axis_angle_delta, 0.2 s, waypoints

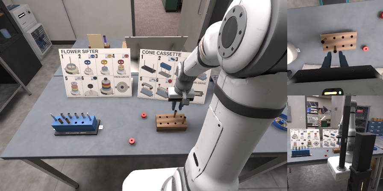R 421 -45 133, 0 0 -100, 4 100 0, 23. Base. Camera 3 145 684, 68 -4 -73, -6 -100 0

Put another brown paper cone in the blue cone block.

position: 0.0 0.0 -1.2
base: 0.0 0.0 0.0
